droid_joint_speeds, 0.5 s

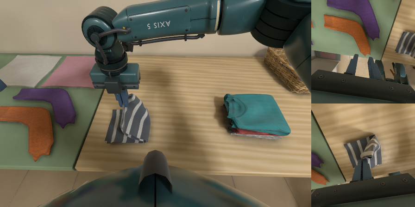R joints 107 -3 -102 84 -71 81 -94, 400 94 110, 0 -2 -100, -5 -100 2, 2. L joints 122 77 -99 113 -74 109 -148, 360 372 213, -1 1 -100, -9 -100 -1, 28. Torso joints 303. Base. Head 0 48. Camera 108 0 429, 67 0 -74, 0 -100 0

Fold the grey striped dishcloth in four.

[-0.15, -0.30, -0.15, -0.32, -0.05, -0.08, -0.01, 1.00, 0.00, 0.00, 0.00, 0.00, 0.00, 0.00, 0.00, 0.74, 0.001, 0.000, 0.000, 0.000, 0.00, 0.00]
